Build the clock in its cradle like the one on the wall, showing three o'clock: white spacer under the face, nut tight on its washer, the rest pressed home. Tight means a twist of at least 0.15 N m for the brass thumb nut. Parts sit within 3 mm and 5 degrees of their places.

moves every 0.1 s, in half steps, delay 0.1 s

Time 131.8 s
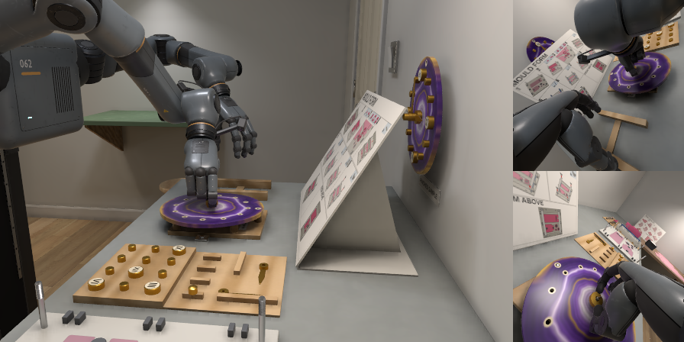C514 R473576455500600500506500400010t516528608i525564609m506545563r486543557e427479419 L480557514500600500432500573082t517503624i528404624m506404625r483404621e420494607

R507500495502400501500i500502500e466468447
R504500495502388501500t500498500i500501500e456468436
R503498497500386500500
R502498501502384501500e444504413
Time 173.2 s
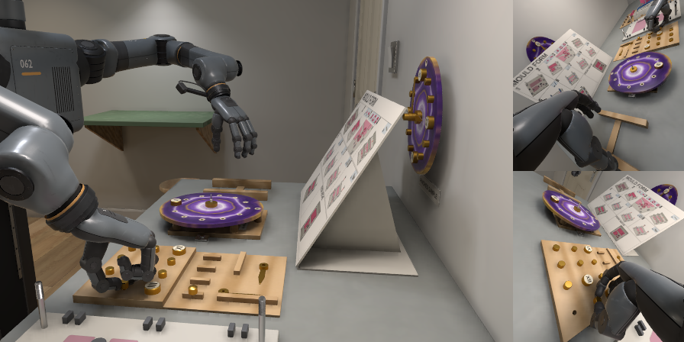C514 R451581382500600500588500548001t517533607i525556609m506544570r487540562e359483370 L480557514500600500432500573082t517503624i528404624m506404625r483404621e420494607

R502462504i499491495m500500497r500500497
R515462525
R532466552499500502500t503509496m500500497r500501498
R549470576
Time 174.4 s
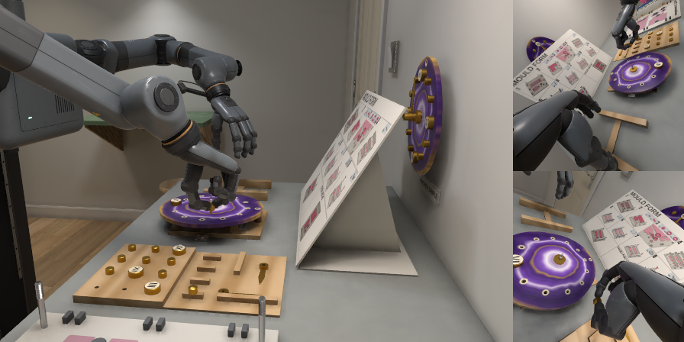C514 R481567427500600500587500548001t516533607i525556609m506545563r486543556e387478376 L480557514500600501432500573082t517503624i528404624m506404625r483404621e420494607

R554514583
R537522556
R519528528e532516518
R506520508e514506509
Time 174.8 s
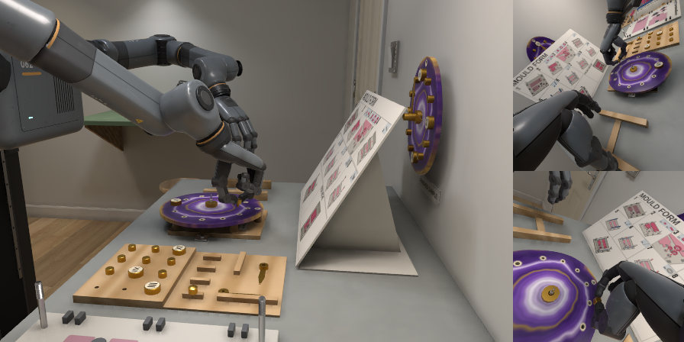C514 R491571442500600500588500548001t516533607i525556609m506545563r486543556e403482384 L480557514500600500432500573082t517503624i528404624m506404625r483404621e420494607

Re503506500
hold
hold
R498504496
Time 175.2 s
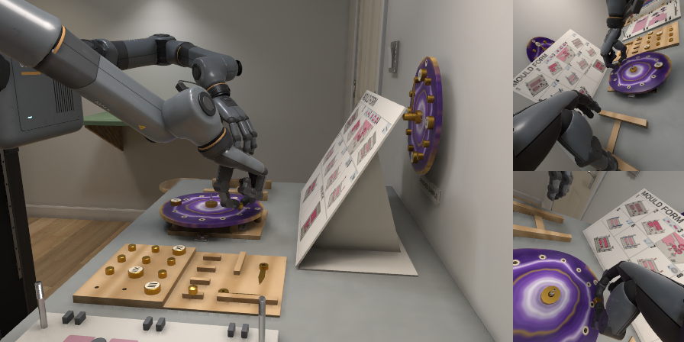C514 R491573442500600500588500548001t516533607i525556609m506545563r486543556e405483385 L480557514500600500432500573082t517503624i528404624m506404625r483404621e420494607

R498508496
R497510497
R498510499
R500510500
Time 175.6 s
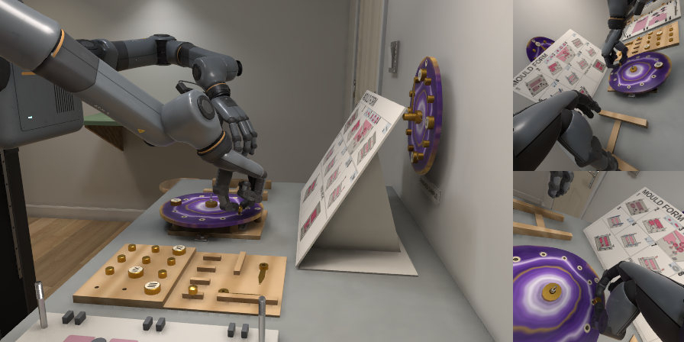C514 R491575442500600500588500548001t516533607i525556609m506545563r486543556e405484385 L480557514500600500432500573082t517503624i528404624m506404625r483404621e420494607

R500510500t503508497
hold
hold
hold
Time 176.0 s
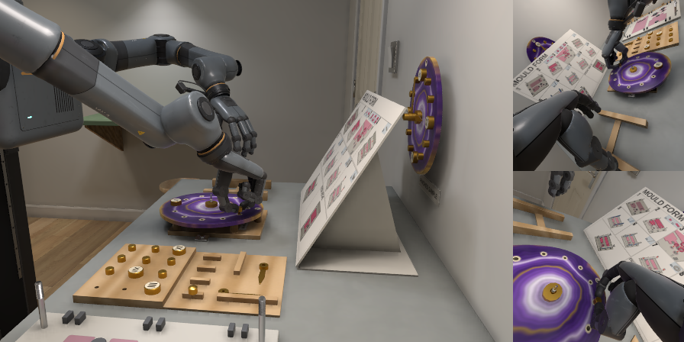C514 R491575442501600500588499548002t516532607i525555608m506545563r486543556e405485385 L480557514500600500432500573082t517503624i528404624m506404625r483404621e420494607

R498502499
R498496499
R500492497
R500490497t503506498i499494496
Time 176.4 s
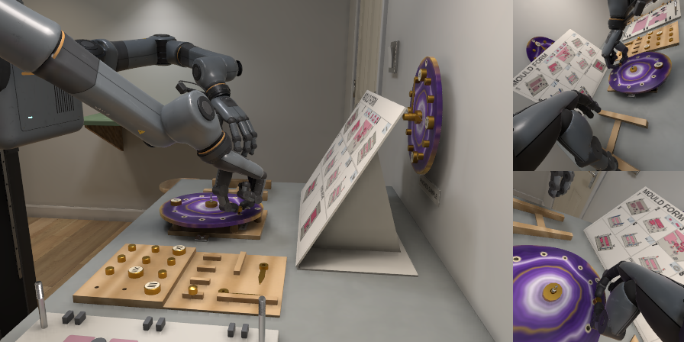C514 R491575442500600500588500548002t517532607i525555609m506545563r486543556e405485385 L480557514500600500432500573082t517503624i528404624m506404625r483404621e420494607

R500492500t503504499i500496497
R499496502m500500501
Rr500500501
Rt501504499
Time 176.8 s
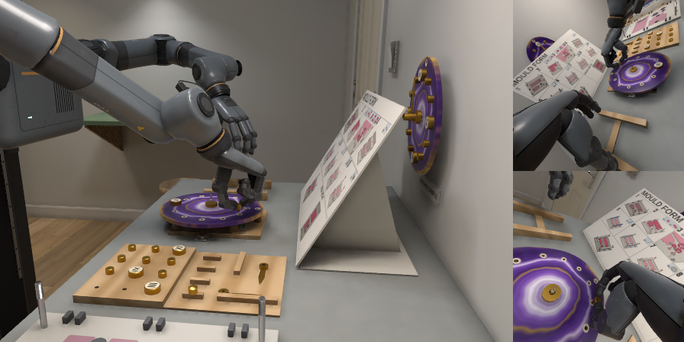C514 R491573442500600500588500548002t518532608i525556608m506545563r486543556e404484384 L480557514500600500432500573082t517503624i528404624m506404625r483404621e420494607

hold
R500504500
R502508501t501505498
R502508501i500495497
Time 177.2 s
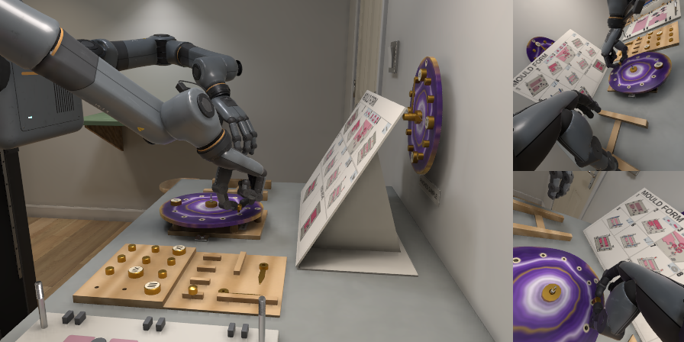C514 R491574442500600500588500548002t518531608i525555608m506545564r486543557e404484384 L480557514500600500432500573082t517503624i528404624m506404625r483404621e420494607

R502508501r500500499
R500510500t501506498
R500510500
hold
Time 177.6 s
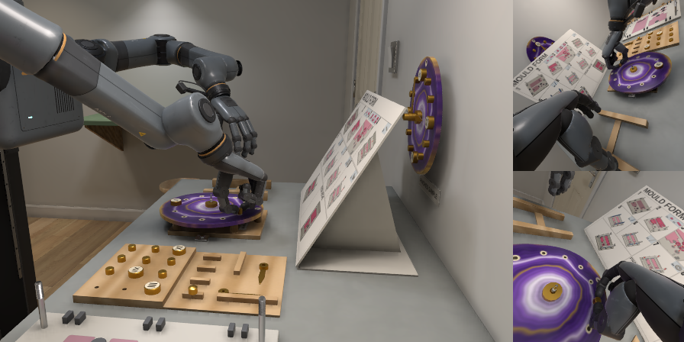C514 R491576442500600500588500548002t518532607i525556608m506545564r486543556e405485385 L480557514500600500432500573082t517503624i528404624m506404625r483404621e420494607

hold
R498496499i499494497
R498490499
R500486500
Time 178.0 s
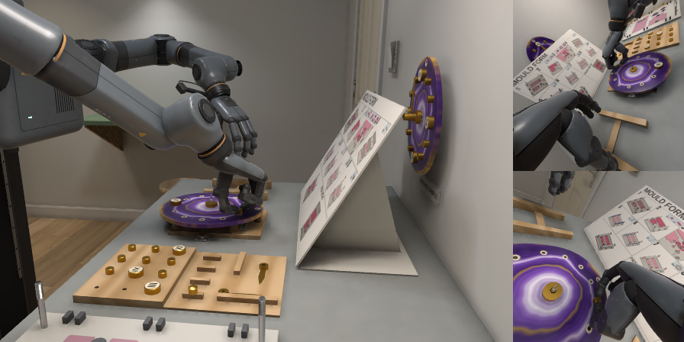C514 R491576442500600500588500548002t518532607i525556609m506545564r486543556e405486385 L480557514500600500432500573082t517503624i528404624m506404625r483404621e420494607

R500486500
hold
hold
hold
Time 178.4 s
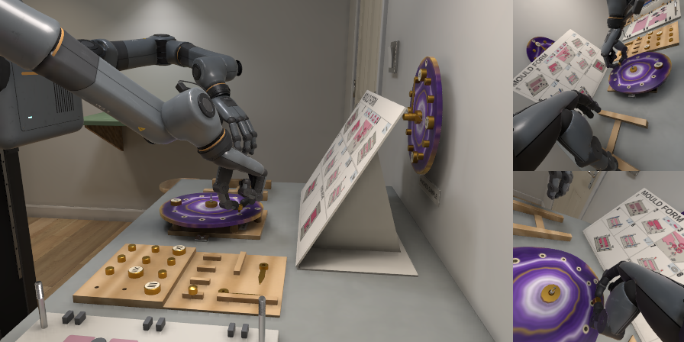C514 R491573442500600500588500548002t518532607i525555609m506545564r486543556e405484385 L480557514500600500432500573082t517503624i528404624m506404625r483404621e420494607

R500502500
R500504500
R499508502
R499508502
R500508500
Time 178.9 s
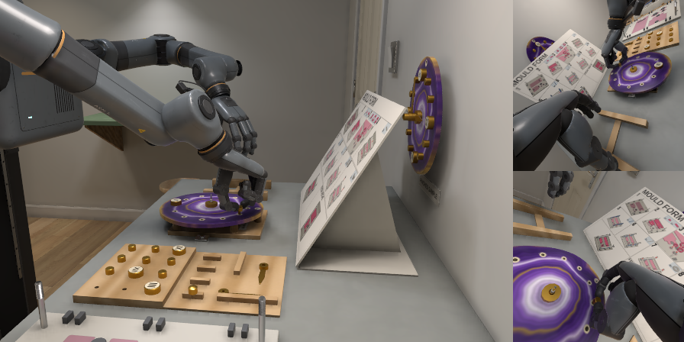C514 R491575442500600500588500548002t518532607i525555609m506545564r486543556e405485385 L480557514500600500432500573082t517503624i528404624m506404625r483404621e420494607

R500510500
Rt501506498
hold
R498502499t501507498i499493496
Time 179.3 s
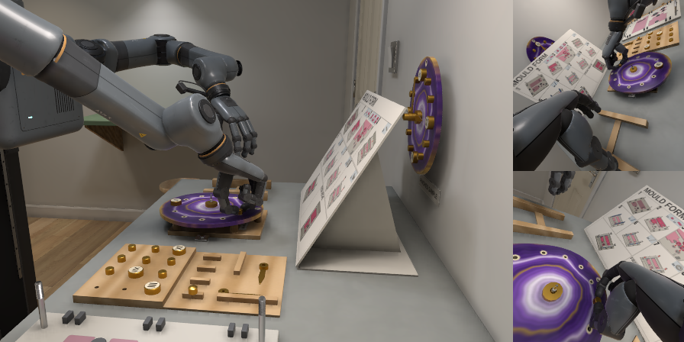C514 R491576442500600500588500548002t517532607i525555609m506545564r486543556e405486385 L480557514500600500432500573082t517503624i528404624m506404625r483404621e420494607

Rt502507498
Rt502505498i500495497
Rt501502499i500498499
R500500500t500499500i500501500
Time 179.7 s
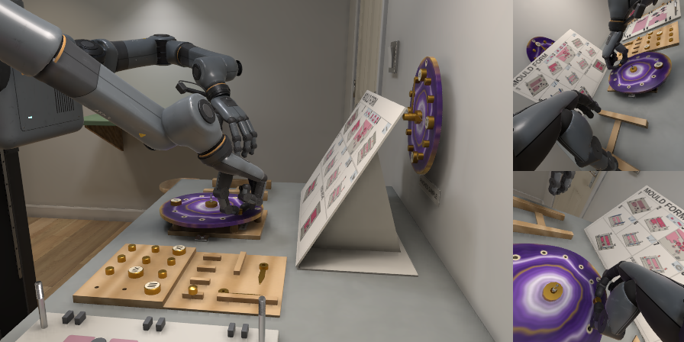C514 R491576442500600500588500548002t517532608i525556609m506545564r486543556e405486384 L480557514500600500432500573082t517503624i528404624m506404625r483404621e420494607

Rt500498500i500501500
Rt500498500i500502500
R502496501t500497500i500503500
R500492500t500496500i500504500
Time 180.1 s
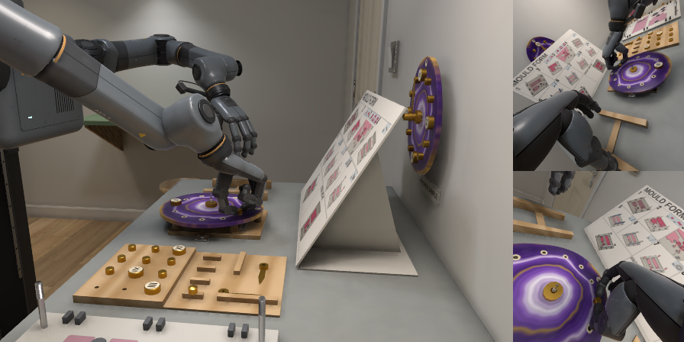C514 R491576442500600500588500548004t517530607i525557609m506545564r486543556e405486384 L480557514500600500432500573082t517503624i528404624m506404625r483404621e420494607

R500482500t500498500i500505500m500499503r500499503
R497474495t500501500m500499506r500498506e492476501
R478474477m500499507r500498507
R454480455i500501500m500500507r500499506
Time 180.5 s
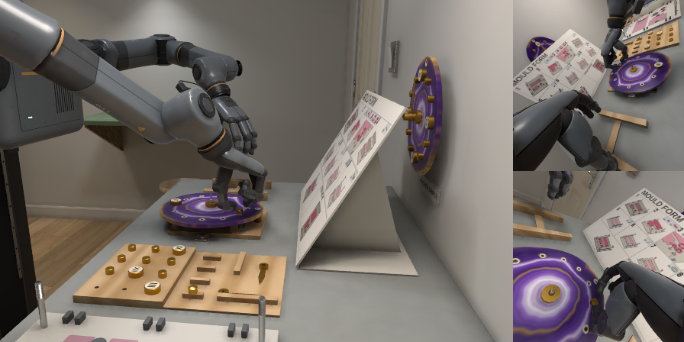C514 R491573442500600500588500548009t517528607i525562609m506544567r487541559e404483385 L480557514500600500432500573082t517503624i528404624m506404625r483404621e420494607

R432490435m500500505r500500504
R421500423r500500503
R419506419
R419510419m500500501
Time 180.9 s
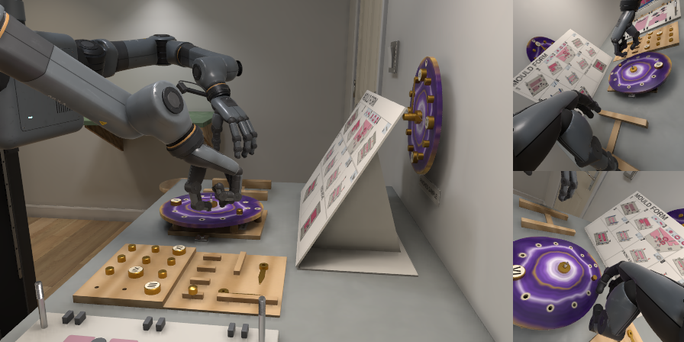C514 R478570429501600500588499548008t517529607i525563609m506544574r487540566e388481376 L480557514500600500432500573082t517503624i528404624m506404625r483404621e420494607

R418512420
R419516422500500503500
R421518420
R422520421
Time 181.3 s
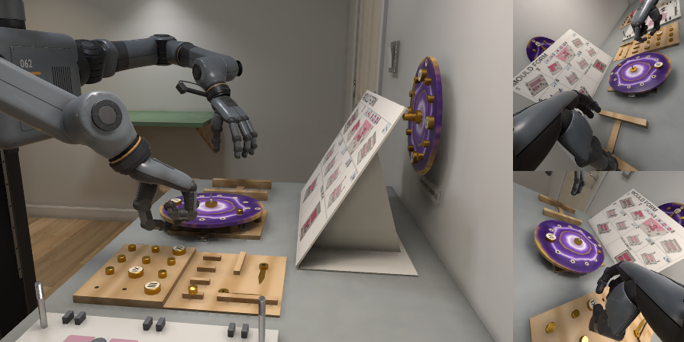C514 R460573411501600500588499548008t517529607i525563609m506544575r487540566e366481370 L480557514500600500432500573082t517503624i528404624m506404625r483404621e420494607

R429526429
R441530442502498501500
R465532464
R487530484
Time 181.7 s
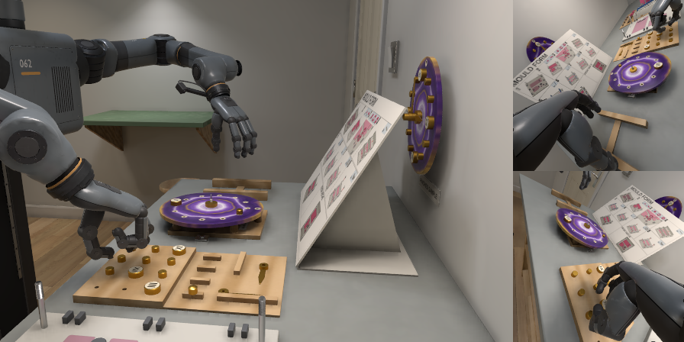C514 R444578396501600500588499548008t517529607i525563609m506544575r487540566e349484371 L480557514500600500432500573082t517503624i528404624m506404625r483404621e420494607

R498518496
R500506500
hold
hold
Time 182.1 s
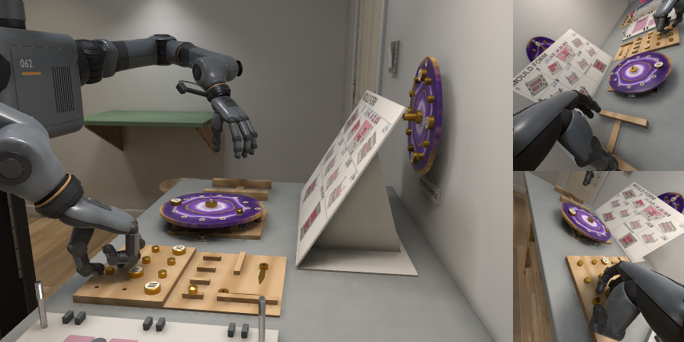C514 R442582394500600500587500548008t517529607i525563609m506544575r487540566e350484371 L480557514500600500432500573082t517503624i528404624m506404625r483404621e420494607

R500502500t500505500i499495500
R500506500
Ri499495500
Rt500502500i499495500
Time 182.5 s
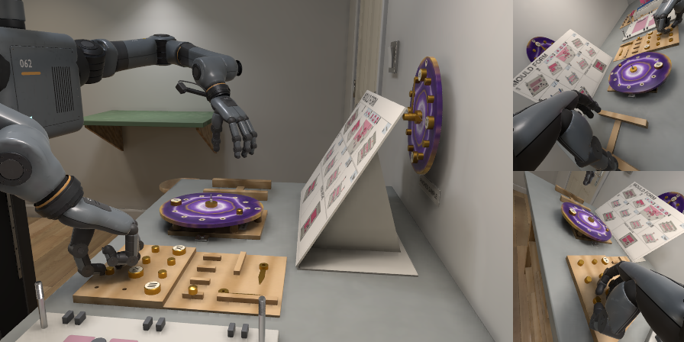C514 R442583394500600500587500548003t517532607i525560609m506544575r487540566e350484370 L480557514500600500432500573082t517503624i528404624m506404625r483404621e420494607

Rt501499499i500499499
Rt501502498i500496497m500500498r500500498
Rt502506497i500494496m500500497r500500497
Rt501508497m500500497r500500497
